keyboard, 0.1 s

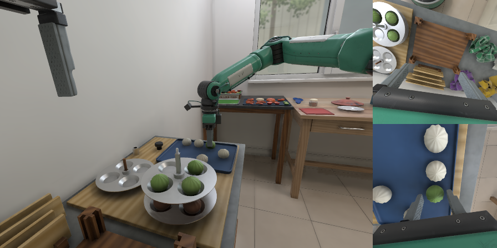R 84 294 666, 1 100 0, 20 0 98, 52. L -156 12 145, 0 100 0, -27 0 -96, 110. Base. Camera 1164, -2 31 95, 100 5 0

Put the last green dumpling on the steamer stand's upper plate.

R> f1
